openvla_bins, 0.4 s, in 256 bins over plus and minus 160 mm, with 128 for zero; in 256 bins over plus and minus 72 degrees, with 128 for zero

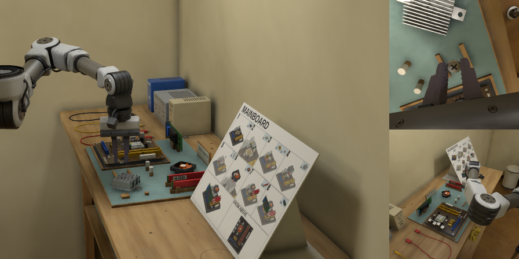R -213 83 1880, 0 95 31, -99 3 -10, 19. Camera 728, 0 -95 -31

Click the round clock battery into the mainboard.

127 119 192 128 113 123 39
